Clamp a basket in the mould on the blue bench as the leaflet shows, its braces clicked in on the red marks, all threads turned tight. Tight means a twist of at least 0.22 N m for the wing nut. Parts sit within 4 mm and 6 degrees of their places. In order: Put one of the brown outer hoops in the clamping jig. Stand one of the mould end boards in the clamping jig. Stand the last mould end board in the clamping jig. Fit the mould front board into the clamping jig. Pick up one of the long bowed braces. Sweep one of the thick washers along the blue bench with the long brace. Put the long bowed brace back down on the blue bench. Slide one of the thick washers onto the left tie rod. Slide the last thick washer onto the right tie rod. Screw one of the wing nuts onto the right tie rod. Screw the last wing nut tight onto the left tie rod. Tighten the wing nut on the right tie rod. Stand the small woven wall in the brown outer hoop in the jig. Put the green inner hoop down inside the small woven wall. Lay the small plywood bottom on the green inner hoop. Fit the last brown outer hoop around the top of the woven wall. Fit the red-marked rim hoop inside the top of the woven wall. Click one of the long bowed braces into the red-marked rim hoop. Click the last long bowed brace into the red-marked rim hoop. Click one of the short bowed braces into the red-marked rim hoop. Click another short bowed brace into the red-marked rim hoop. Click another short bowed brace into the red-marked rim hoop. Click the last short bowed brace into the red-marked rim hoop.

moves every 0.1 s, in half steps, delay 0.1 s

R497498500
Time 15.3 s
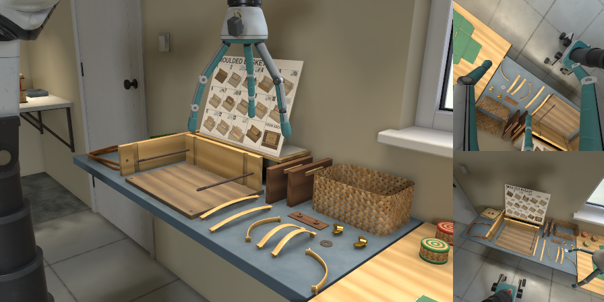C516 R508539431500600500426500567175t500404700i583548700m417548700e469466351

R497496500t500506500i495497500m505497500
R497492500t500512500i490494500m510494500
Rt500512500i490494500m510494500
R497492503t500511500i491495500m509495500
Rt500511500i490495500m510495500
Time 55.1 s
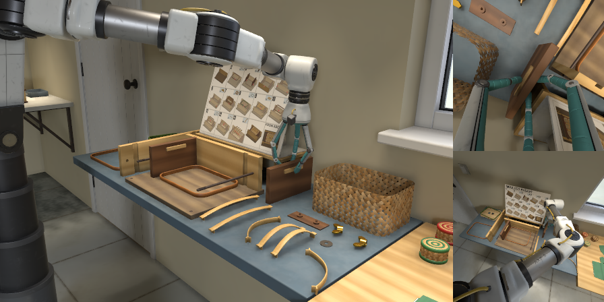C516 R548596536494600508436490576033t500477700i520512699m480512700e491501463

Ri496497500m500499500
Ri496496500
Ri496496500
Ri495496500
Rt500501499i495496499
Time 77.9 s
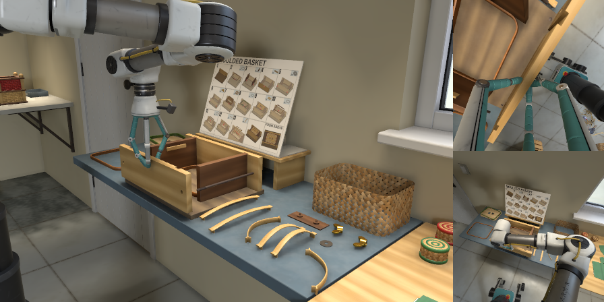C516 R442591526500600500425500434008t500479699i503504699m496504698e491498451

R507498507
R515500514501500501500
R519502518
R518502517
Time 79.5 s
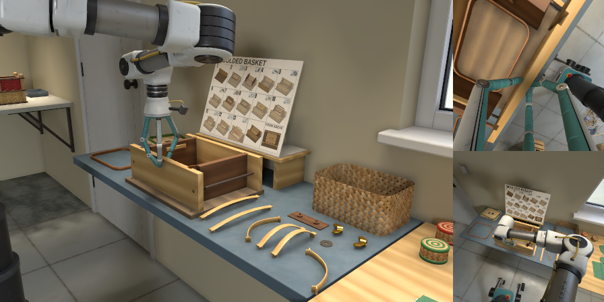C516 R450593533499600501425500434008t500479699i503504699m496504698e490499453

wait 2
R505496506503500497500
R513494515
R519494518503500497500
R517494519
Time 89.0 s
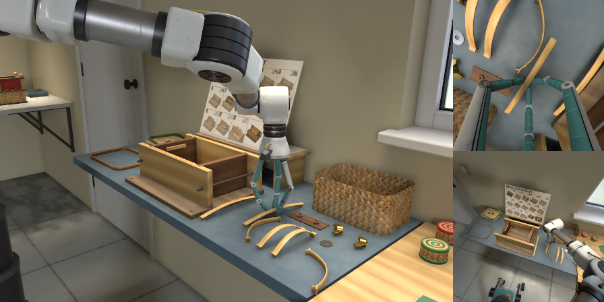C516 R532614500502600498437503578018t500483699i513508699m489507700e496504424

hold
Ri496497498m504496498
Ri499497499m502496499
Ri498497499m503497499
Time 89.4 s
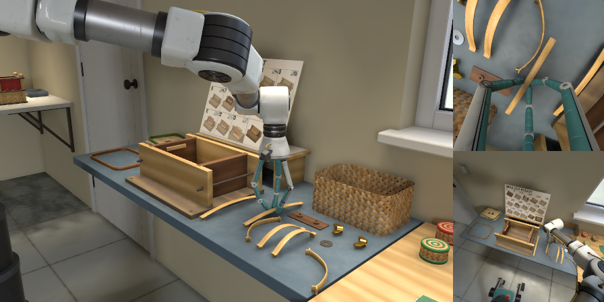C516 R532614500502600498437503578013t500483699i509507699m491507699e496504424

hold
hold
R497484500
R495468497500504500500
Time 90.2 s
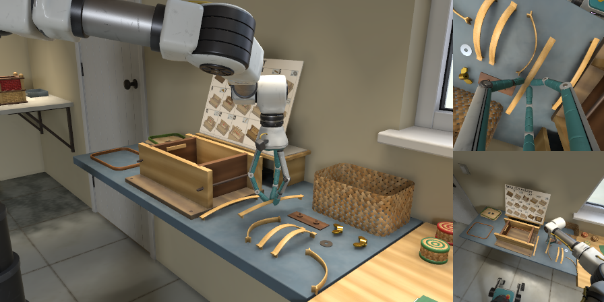C516 R529604497502600498446503584013t500483699i509507699m492507699e497501418

R454410431499572499500
R466406439497582497500e495458429
R490400456497592497500
R515394478499596496500
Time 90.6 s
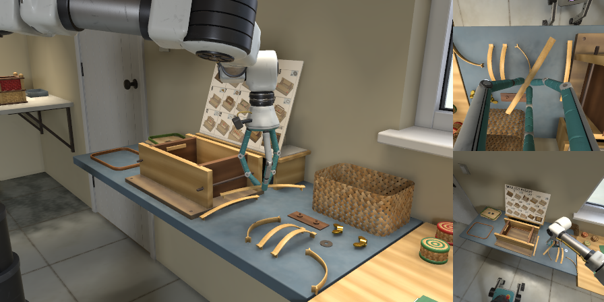C516 R522589485503600497487504599013t500483699i509507699m492507699e497494402

R537392499499592496500
R545398511497582494500
R532428512497556497500
R514462506499530499500
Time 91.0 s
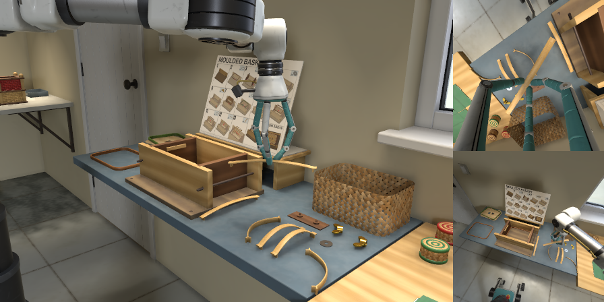C516 R529571484504600494538504592013t500483699i509507699m492507699e497488401

hold
hold
R497496500
Rm501496499
hold
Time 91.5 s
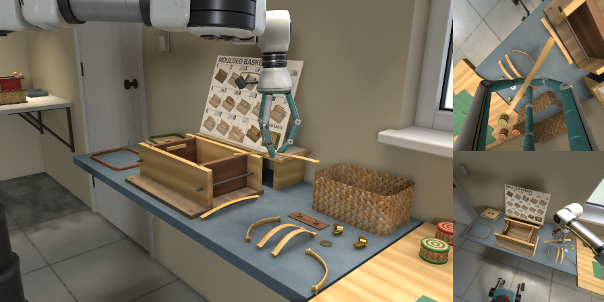C516 R530569485503600494546504589013t500483699i509507699m492507699e497487402

R497498500
Rm502497499 B500503500
B500511500
B500521500
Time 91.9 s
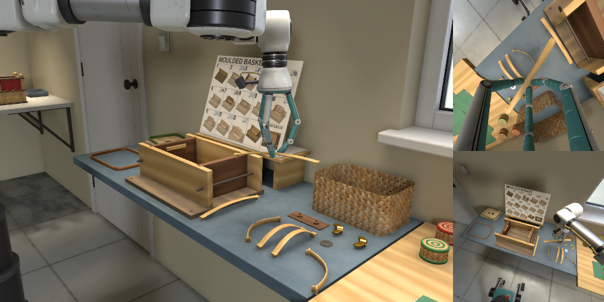C516 R530569485503600494545504589013t500483700i509507699m492506699e497487403

B500530499
B500538499
B500545500
B500551500
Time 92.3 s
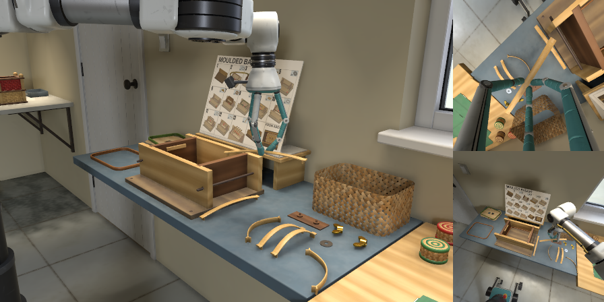C516 R522569492503600494545504589013t500483700i509507699m492507699e488487411

B501557499
B501562499
B500565499
B500568500
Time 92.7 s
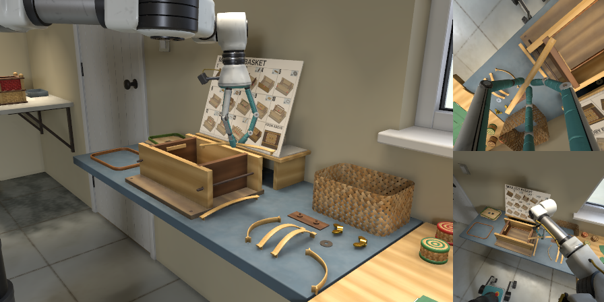C516 R504569509503600494546504589013t500483700i509507699m492507699e471487427

B501571500
B501573499
B500572499
B500571499
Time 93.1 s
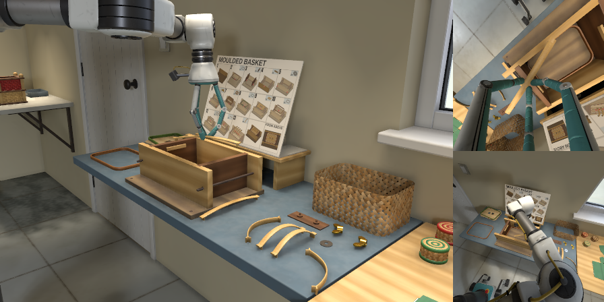C516 R482569529503600494546504589013t500483700i509507699m492507699e449487447

B500569499
B500566499
B500561500
B501556500
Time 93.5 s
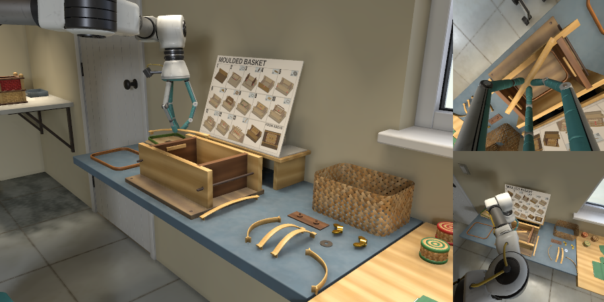C516 R463569546504600494546504589013t500483700i509507699m492507699e427487466

B501550500
B500544499
B500536499
B500529500
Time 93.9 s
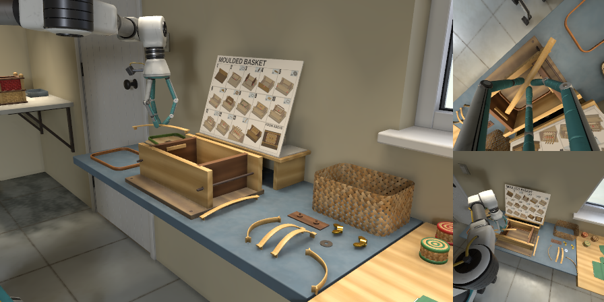C516 R444569564504600493546504589013t500483700i509507699m492507699e411487481

B500520500
B500512500
hold
hold
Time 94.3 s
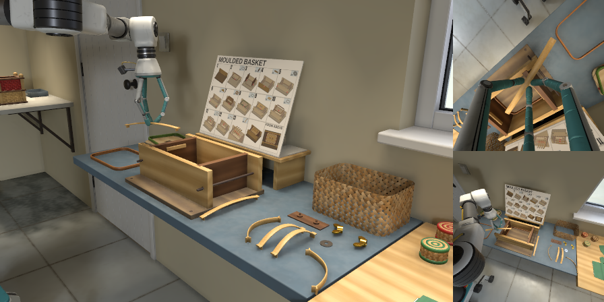C516 R437569570504600493546504589013t500483700i509507699m492507699e404487487

hold
hold
hold
hold
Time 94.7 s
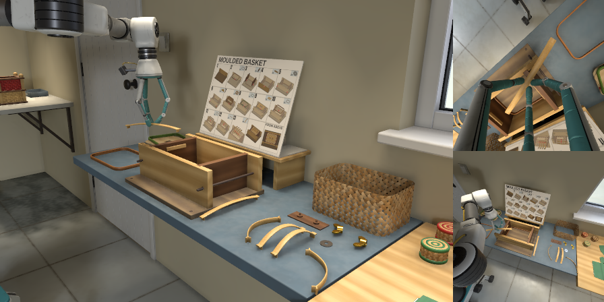C516 R438569569503600494546504589013t500483700i509507699m492507699e404487487

hold
hold
hold
hold
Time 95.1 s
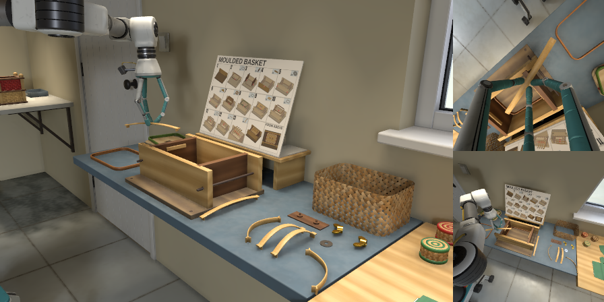C516 R437569570503600494546504589013t500483700i509507699m492507699e404487488

R496518493500520497500
R494540484500542497500
R493558477499556496500
R493558477500558494500
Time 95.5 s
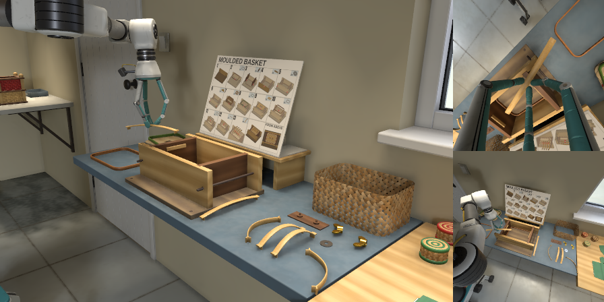C516 R437572569504600493554504584013t500483700i509507699m492507699e404488487

R494542484499542496500
R495520491500522497500
hold
hold
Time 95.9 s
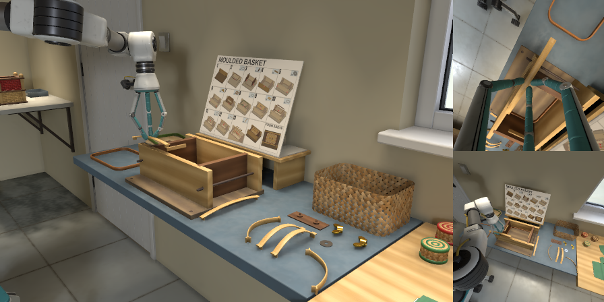C516 R437580566504600492574503567013t500483700i509507699m492507699e403492486

Ri499497499m502498499
hold
hold
hold
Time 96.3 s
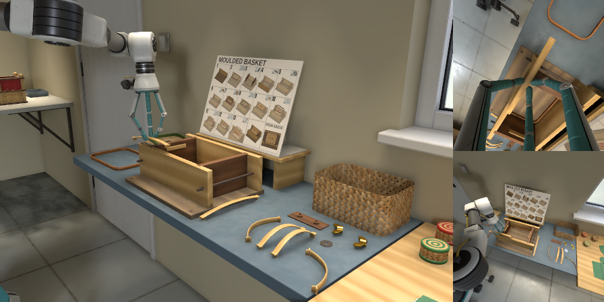C516 R437580566504600492575502566013t500483699i509507699m492507699e403492486

R496496501
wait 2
R499506499497504503500
R500518497497506506500
R502524496
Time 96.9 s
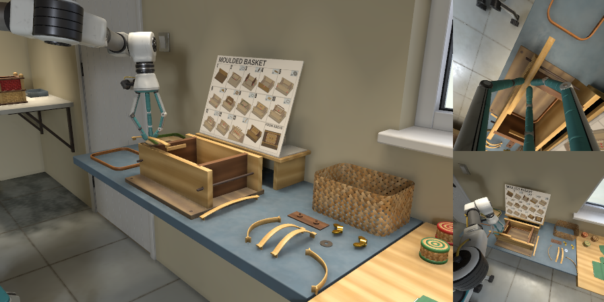C516 R437580566504600492575502566013t500483699i509507699m492507699e403492486

R499520499
R496510498499500501500
hold
hold
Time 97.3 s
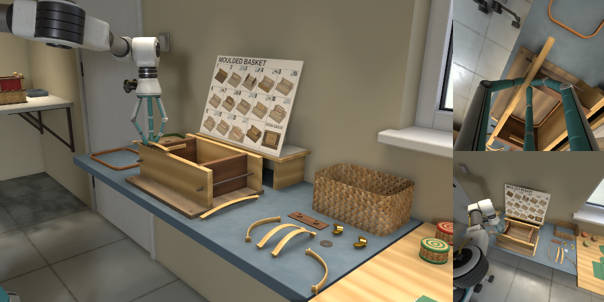C516 R437584565501600490577505564013t500483699i509507699m492507699e404493488

R497498500
hold
hold
Rt500502499i499499499m501498499
Rt500501500i500500501m500500501
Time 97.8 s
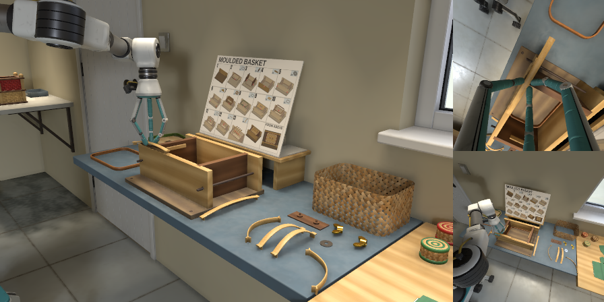C516 R437584565501599490576506564013t500483699i509507699m492507699e404493488

Rt500499500i501500500m499501500
Rt500498500i502501500m498501500
Rt500497500i502501500m498501500
Rt500497500i503501500m497501500
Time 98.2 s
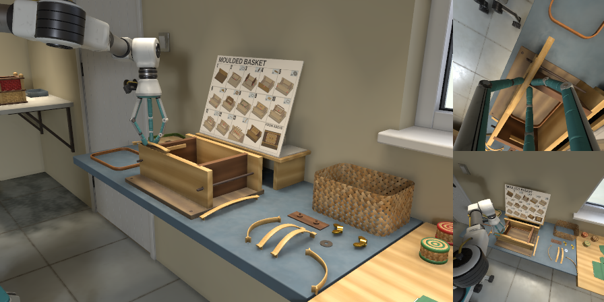C516 R437584565501599490576506564016t500481700i510508699m491508699e404493488

Rt500497500i506503500m493503500
Rt500499500i506502500m493502500
Ri505502501m494502501
hold
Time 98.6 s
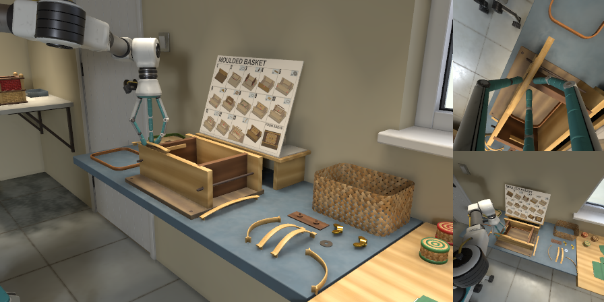C516 R437584565501599490576506564027t500478700i516510699m484511699e404493488

hold
Ri501500500m499500500
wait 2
R497466500t500498500i502501500m498501500
R496436504502500496500e500476492
R495414527509498478500e498472480
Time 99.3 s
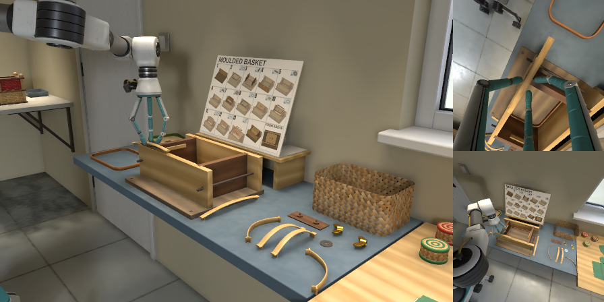C516 R437582565501599490576506564032t500478700i519511700m481512700e404493488

R493418552515496460500e498478483
R492438583521496449500e501494504
R491462606522496444500e504508529
R483490618524498443500e505524541
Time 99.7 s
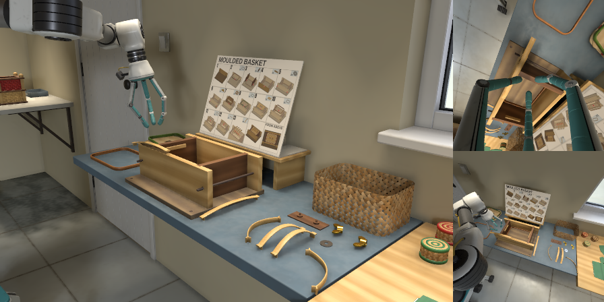C516 R438569575523597499574483565034t500477700i520512700m480512700e404489486

R472508615525498442500e505538553
R453522597530498440500e501552545
R436534572530498440500
R415544540531498439500
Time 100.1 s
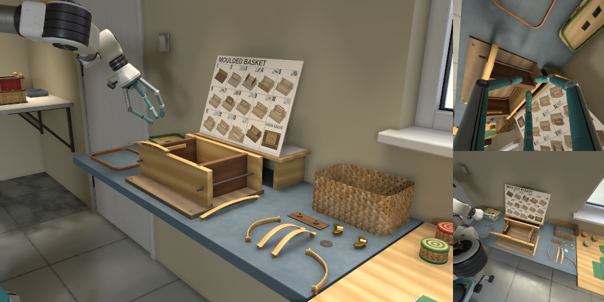C516 R436570594554583512562450561034t500477700i520512700m480512700e404494495

R400550513531498439500
R389556485532496441500
R385560467531496442500e471604521
R389564450531496442500e465606521
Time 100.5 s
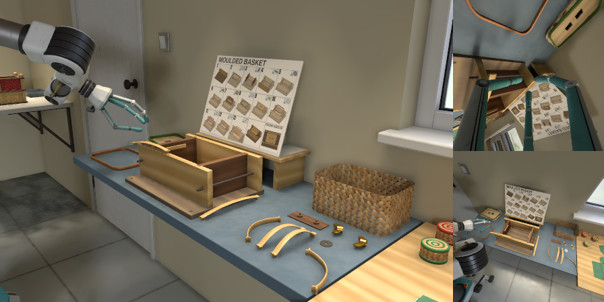C516 R421578597579556525539423550034t500477700i520512700m480512700e402509500

R401566442531496442500e454616515
R427564434532496441500e442622490
R456558429534494442500e438614465
R506542427532494443500e448584437
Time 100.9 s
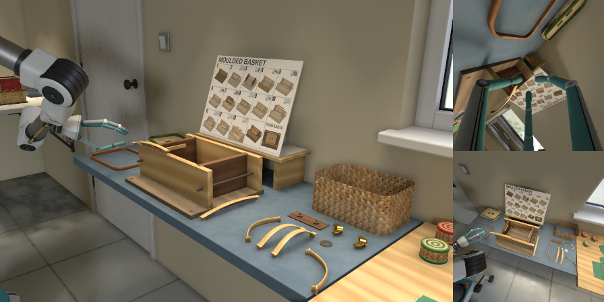C516 R407587588591522534510407535034t500477700i520512700m480512700e395529503

R546524431528494450500e461554425
R550508451517496465500e477526440
R529500476508496482500
hold
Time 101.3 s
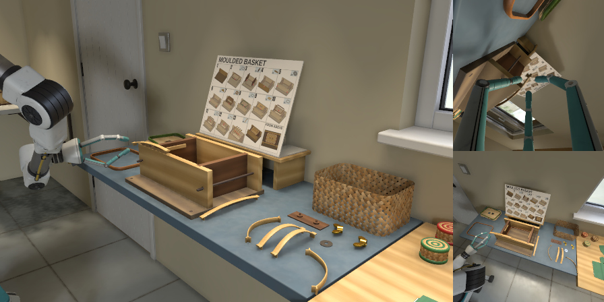C516 R413590577592492538484403520034t500477700i520512700m480512700e387541493

hold
hold
hold
R521498511e495502488
R542496519500502500500e496500487
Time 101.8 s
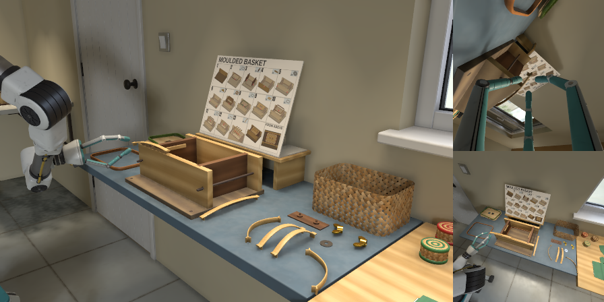C516 R413590577592491539482404520034t500477700i520512700m480512700e387541492

R542496516
hold
hold
R500496500
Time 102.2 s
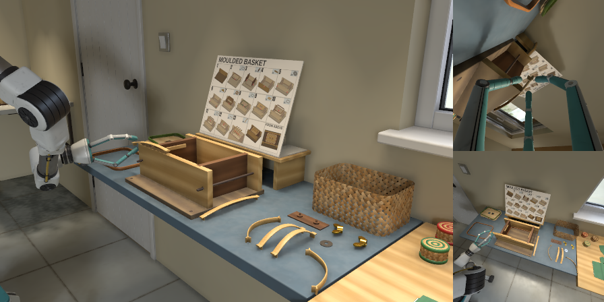C516 R419589580592491538482404520034t500477700i520512700m480512700e386541491

hold
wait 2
Rt500503500i497498500m503498500
Rt500505500i495497500m504497500
Rt500505500m504497500
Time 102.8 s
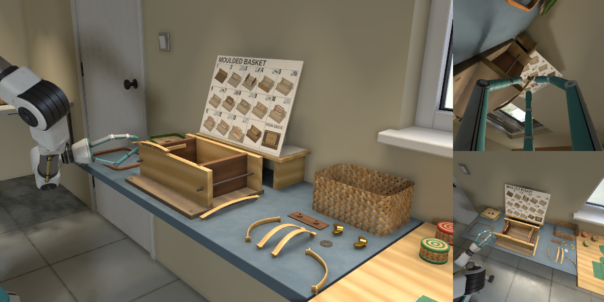C516 R420589580592491538482404520031t500478700i519511700m481511700e386541491

Rt500505500i495497500m505497500
Rt500505500i495497500m505497500
Rt500505500i495497500m505497500
Rt500505500i495497500m505497500
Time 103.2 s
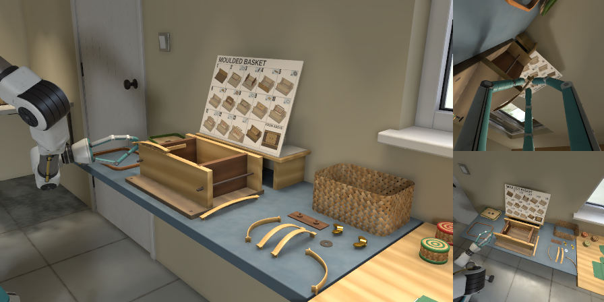C516 R420589580592491538482404520016t500485700i512507700m487507700e386541491

Rt500505500i495497500m505497500
Rt500505500i495497500m505497500
Rt500505500i495497500m505497500
Rt500500499i500499500m505497500
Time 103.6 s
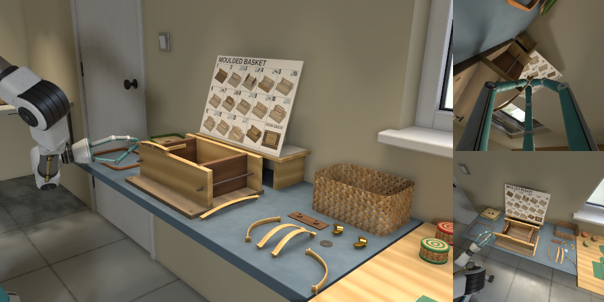C516 R420589580592491538482404520005t500490700i507505700m493505700e386541491

Rt500503498i497497498m503497498
Rt500509497i491494496m507494496
Rt500514495i485491493m511492493
Rt500514495i485490493m514490493
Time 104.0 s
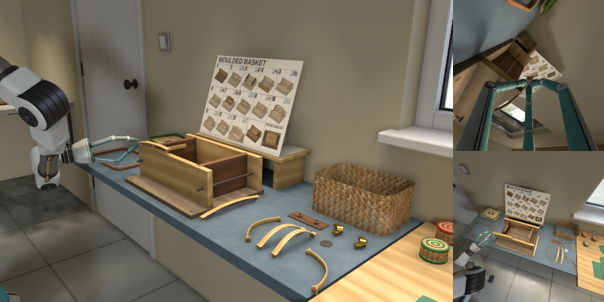C516 R420589580592491538482404520001t500491699i505504699m495504699e386541491

hold
hold
R497476500i487489493
R496454501
R497436500
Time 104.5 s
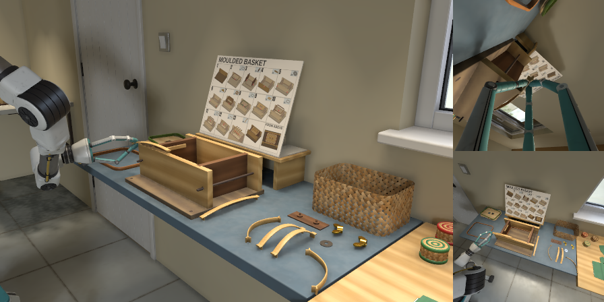C516 R420589580592491538482404520000t500492699i504504699m495504699e386540490

R496434501
R497452500500500497500
hold
hold
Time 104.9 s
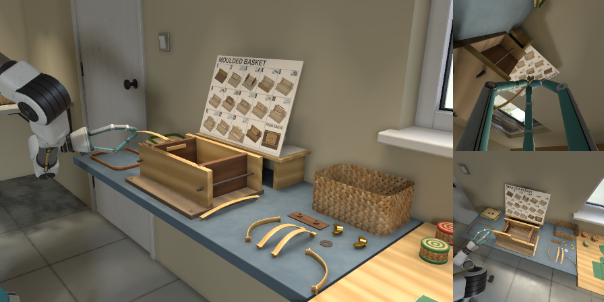C516 R420579580592491538482404520000t500492699i504504699m495504699e389536487

hold
Ri488488494m513489494
hold
B502503500
B508509500
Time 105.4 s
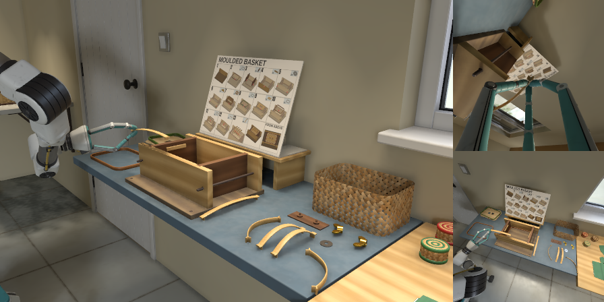C516 R420578580592490538482404520000t500492699i504504699m495503699e389536487

B518519500
B527529500
B534537500
B539542500
